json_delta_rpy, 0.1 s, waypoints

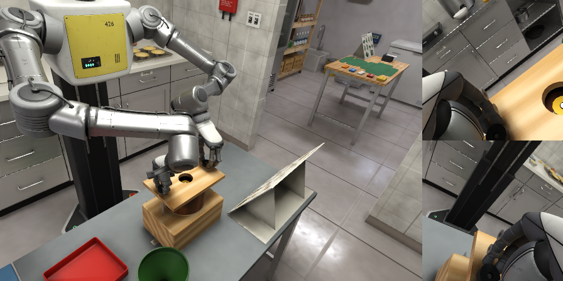R 603 -83 256, 1 1 -100, -96 29 0, 23, tips 15 31 133, 26 71 136, 6 71 134, -11 46 60. L 599 119 256, -1 -1 -100, -100 5 1, 24, tips 15 -31 134, 26 -71 136, 7 -71 135, -11 -47 60. Base. Camera 1099 -467 865, -53 64 -56, 72 69 10

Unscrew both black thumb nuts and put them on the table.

{"right": {"position": {"x": 0.6, "y": 1.3, "z": 0.9}, "rotation": {"roll": -0.9, "pitch": 0.7, "yaw": 17.5}, "grip": 0.08, "thumb": {"thumb_x": -1.0, "thumb_y": 17.2, "thumb_z": -5.1}, "index": {"index_x": -1.5, "index_y": -10.7, "index_z": -2.9}, "middle": {"middle_x": 0.1, "middle_y": -8.2, "middle_z": -3.0}, "ring": {"ring_x": 0.0, "ring_y": -0.5, "ring_z": 0.0}}, "left": {"position": {"x": -1.4, "y": -1.3, "z": 0.9}, "rotation": {"roll": 0.4, "pitch": -0.5, "yaw": 17.5}, "grip": 0.10, "thumb": {"thumb_x": 0.9, "thumb_y": -20.6, "thumb_z": -6.8}, "index": {"index_x": -1.9, "index_y": 12.1, "index_z": -3.2}, "middle": {"middle_x": -0.7, "middle_y": 9.8, "middle_z": -3.6}, "ring": {"ring_x": 0.0, "ring_y": -0.1, "ring_z": 0.0}}, "base": {"forward": 0.0, "left": 0.1, "turn_left": 0.0}}
